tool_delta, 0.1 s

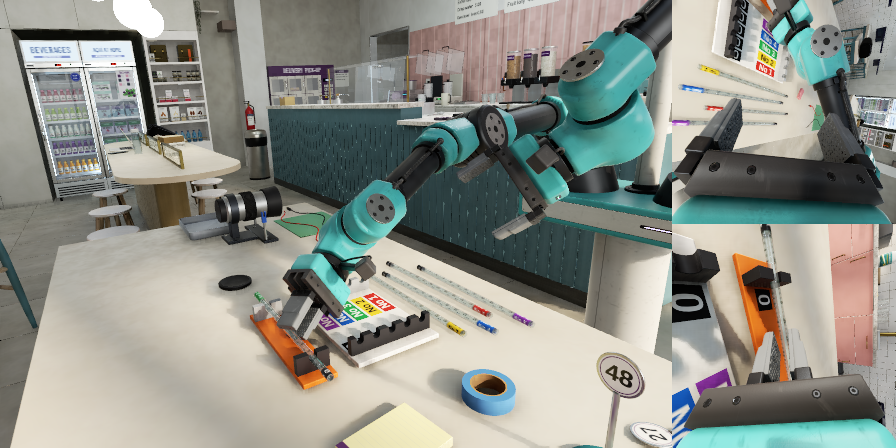R -79 322 568, -46 49 -74, -47 -84 -26, 14. L 214 166 632, -79 57 23, -35 -73 60, 94. Camera 356, -2 28 96, 100 6 0

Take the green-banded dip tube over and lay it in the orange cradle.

R502499496500500500509 L500500500
